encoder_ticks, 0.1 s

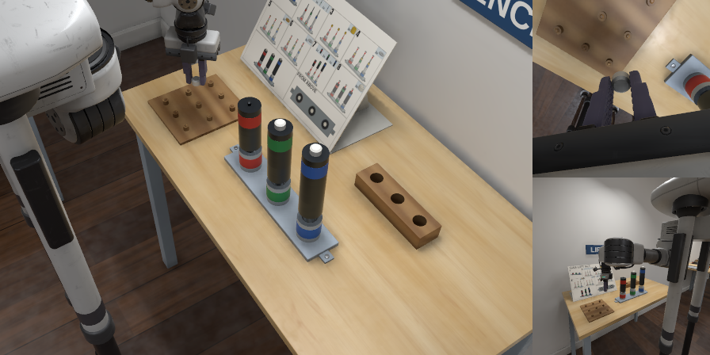R joints -99 97 97 128 89 80 104, 548 223 156, 0 1 -100, 73 -68 -1, 21. Torso joints 668. Base. Camera 67 -784 1074, 37 55 -75, 83 -55 0
922,3156,3151,3504,3058,2961,3236,21,668,0,0,2048

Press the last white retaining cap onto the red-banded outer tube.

979,3177,3105,3536,3013,2982,3222,0,668,0,0,2048
